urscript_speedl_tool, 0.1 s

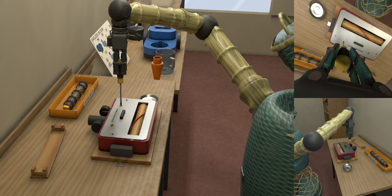R -98 542 1358, -1 100 -1, -1 -1 -100, 31. Camera 744, 1 44 90, 100 -2 0

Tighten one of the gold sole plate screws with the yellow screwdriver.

speedl(in_tool([0.004, -0.002, 0.000, 0.01, 0.06, 1.33]), a=5)
rq_move(206)
